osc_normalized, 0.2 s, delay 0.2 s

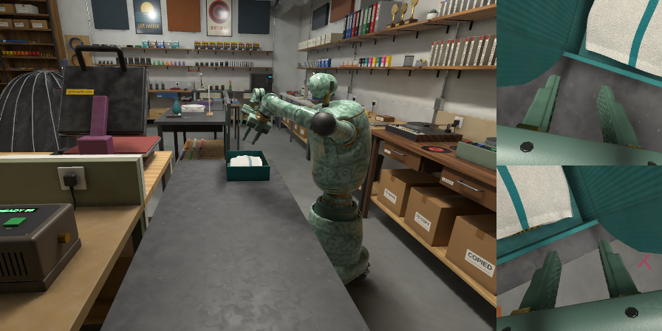R 560 -172 1024, 44 25 -86, 90 -16 41, 40. L 569 172 1026, 43 -28 -86, -90 -6 -43, 40. Base. Camera 729 1507 1349, -11 -94 -32, -99 11 2

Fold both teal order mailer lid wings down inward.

[0.045, -0.100, 0.075, 0.138, 0.045, -0.002, 0.27, 0.048, 0.095, 0.077, -0.141, 0.055, 0.001, 0.28, 0.000, 0.000, 0.000]
